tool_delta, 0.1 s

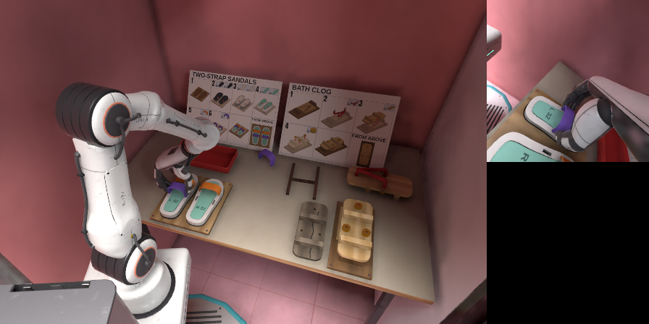R -277 834 767, 1 100 0, -95 1 30, 63, tips 21 23 177, 33 108 178, 8 107 178, -14 61 79, -31 59 72. Base. Camera 902, -3 68 73, 100 4 0

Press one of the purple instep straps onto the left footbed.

R501501511500500500485t503544489i498478495m499478493r500500500l501499500 B500500500
